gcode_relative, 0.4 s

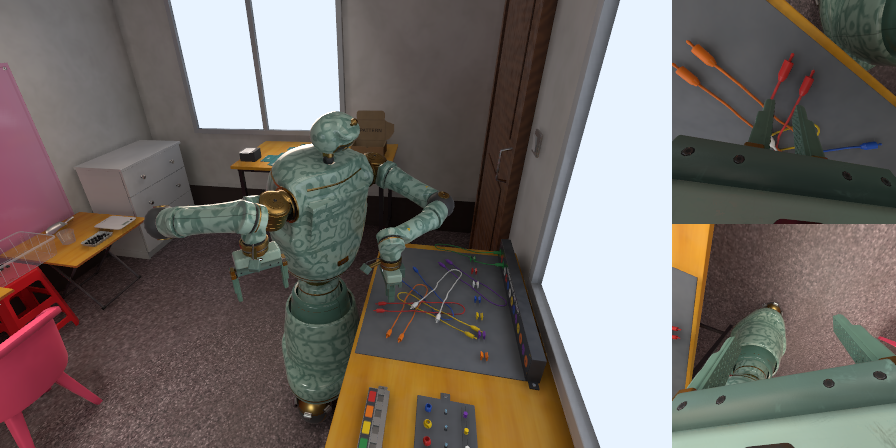R 298 -427 259, 0 1 -100, -36 -93 0, 110. L 415 -41 64, 0 2 -100, -79 62 1, 23. Base. Camera 993 -800 860, -64 60 -48, 70 71 -5

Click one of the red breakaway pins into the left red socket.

T2 G91 G1 X-8.7 Y-23.3 Z-7.5 A-0.4 B0.4 C-10.3 S22.5
